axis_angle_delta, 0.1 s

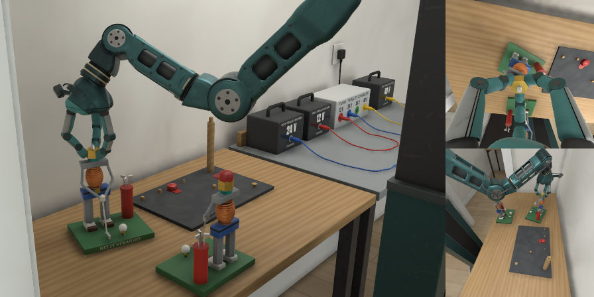R 535 269 195, 0 0 -100, -36 -93 -1, 21, tips 0 -19 151, 15 9 150, -18 10 151. Camera -384 936 606, 60 -72 -34, -77 -64 2

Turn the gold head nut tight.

position: -0.1 0.0 -0.1; rotation: 0.02 0.11 -0.99 2.4; gripper: 0.6; thumb: 0.0 2.3 -1.3; index: -2.9 -1.7 -2.2; middle: 3.1 -1.8 -2.3
